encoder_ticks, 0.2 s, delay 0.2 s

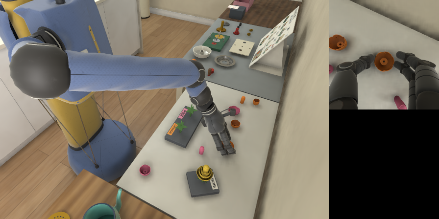R joints 117 29 -123 102 -52 -10 -128, 933 -114 30, 54 7 -84, 30 -95 11, 54, tips 0 -37 179, 15 41 179, -15 38 180. Torso joints 528. Base. Camera 939 -704 749, -32 63 -70, 89 46 0
3383,2376,648,3207,1459,1929,591,54,0,-37,179,15,41,179,-15,38,180,528,0,0,2048

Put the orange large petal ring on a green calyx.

3384,2377,648,3208,1459,1929,591,48,0,-33,179,15,41,178,-15,36,181,528,0,0,2048
